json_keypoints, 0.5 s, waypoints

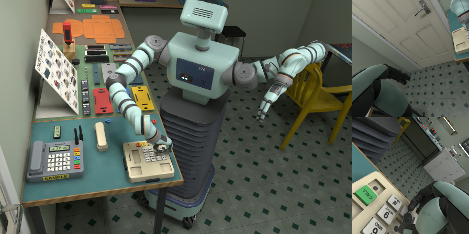R 487 30 34, 0 0 -100, -62 78 0, 1, tips 15 29 89, 16 47 90, 5 37 62. L 377 361 313, 0 0 -100, -98 19 0, 81, tips 13 10 103, 18 -89 104, 3 -90 105. Base. Camera 1333 341 933, -75 -25 -61, -39 91 11
{"right": {"points": [486.6, 30.1, 153.9, 493.2, 22.0, 33.9, 480.3, 38.3, 33.8], "thumb": [14.5, 28.6, 89.5], "index": [15.9, 47.2, 90.4], "middle": [5.0, 36.7, 61.9]}, "left": {"points": [376.5, 360.5, 433.1, 327.6, 370.5, 312.9, 426.3, 350.9, 313.3], "thumb": [12.7, 10.3, 103.3], "index": [17.8, -89.0, 104.3], "middle": [3.4, -89.5, 105.2]}, "base": [0.0, 0.0, 0.000]}

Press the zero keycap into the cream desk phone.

{"right": {"points": [487.1, 29.7, 145.8, 493.4, 21.7, 25.8, 481.0, 37.3, 25.7], "thumb": [15.4, 38.5, 85.4], "index": [17.0, 39.8, 86.2], "middle": [5.1, 36.6, 58.6]}, "left": {"points": [377.0, 360.9, 432.6, 328.1, 370.9, 312.4, 426.8, 351.3, 312.8]}, "base": [-0.1, 0.0, 0.000]}
